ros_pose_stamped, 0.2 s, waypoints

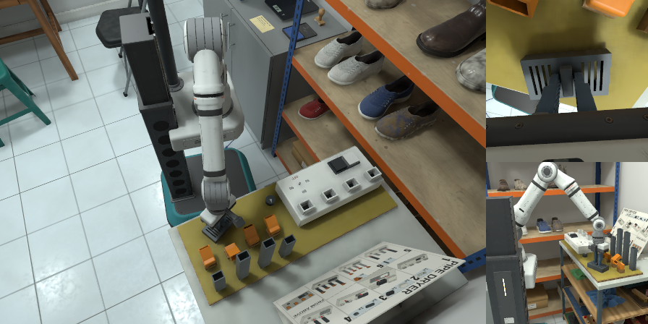R -20 -486 51, 1 0 -100, -81 -59 -1, 19. Base. Camera -71 -888 1044, 15 51 -84, 97 -26 2
pose: {position: {x: -0.0201, y: -0.4862, z: 0.0509}, orientation: {x: -0.892, y: 0.452, z: -0.003, w: 0.002}}
gripper: {position: 0.0186}
base: {forward: 0.0000, left: 0.0000, turn_left: 0.000}

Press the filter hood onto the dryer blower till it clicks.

gripper: {position: 0.0000}
